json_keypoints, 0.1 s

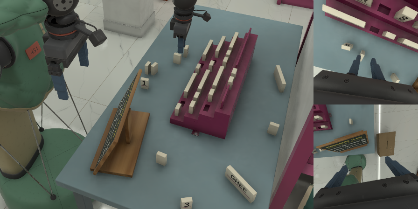R 487 -372 361, 0 0 -100, 0 -100 0, 110. L 648 182 91, 0 0 -100, -2 -100 0, 30. Base. Camera 813 -919 877, -16 69 -70, 97 24 0
{"right": {"points": [487.0, -372.0, 480.9, 486.8, -306.8, 361.0, 486.7, -436.8, 360.8]}, "left": {"points": [647.2, 181.7, 211.1, 647.1, 156.9, 91.1, 648.0, 206.7, 91.1]}, "base": [0.0, 0.0, 0.000]}

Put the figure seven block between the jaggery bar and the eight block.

{"right": {"points": [486.9, -371.1, 481.3, 486.7, -305.9, 361.4, 486.7, -435.9, 361.2]}, "left": {"points": [631.7, 192.8, 202.0, 626.3, 168.5, 82.0, 637.5, 217.1, 82.0]}}
